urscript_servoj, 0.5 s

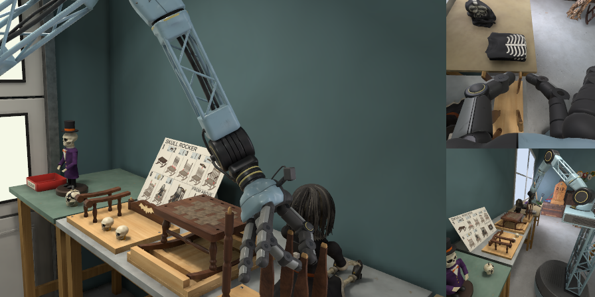R joints 22 46 -6 107 85 -37 52, 654 -497 221, 9 -77 -64, -99 -15 3, 21, tips 0 -23 175, 30 125 157, 0 21 178, -30 125 157. Torso joints 587. Camera 107 -1022 589, 55 81 -21, 83 -55 4
servoj([0.3854, 0.7952, -0.1022, 1.8696, 1.4749, -0.6448, 0.9017])
rq_move(220)
set_thumb([0.000, -0.023, 0.175])
set_index([0.030, 0.125, 0.157])
set_middle([0.000, 0.021, 0.178])
set_ring([-0.030, 0.125, 0.157])
set_torso([0.587])

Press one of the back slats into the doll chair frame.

servoj([0.3859, 0.7939, -0.1015, 1.8686, 1.4785, -0.6441, 0.8974])
rq_move(235)
set_thumb([0.000, -0.019, 0.175])
set_middle([0.000, 0.016, 0.178])
